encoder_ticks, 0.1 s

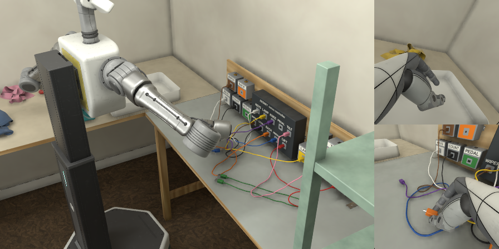R joints 21 72 -60 122 64 -22 34, 456 -232 841, -25 47 -85, 89 45 -1, 2, tips 16 38 134, 17 63 135, 7 49 68, -11 46 60. L joints -39 46 -13 140 -37 -57 151, 381 420 981, 83 -22 -51, -26 -97 0, 13, tips 15 -30 134, 16 -71 135, 7 -47 80, -11 -43 71. Torso joints 789. Base. Camera -466 -1555 1916, 45 73 -52, 84 -54 -4
2285,2870,1370,3439,2771,1799,2432,2,16,38,134,17,63,135,7,49,68,-11,46,60,1599,2576,1898,3643,1625,1397,3762,13,15,-30,134,16,-71,135,7,-47,80,-11,-43,71,789,0,0,2048

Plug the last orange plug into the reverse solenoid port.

2165,2819,1474,3445,2603,1778,2596,0,17,48,131,19,53,132,7,49,68,-11,45,61,1599,2576,1898,3642,1625,1397,3762,13,16,-30,134,17,-71,135,6,-47,80,-11,-43,71,789,0,0,2048
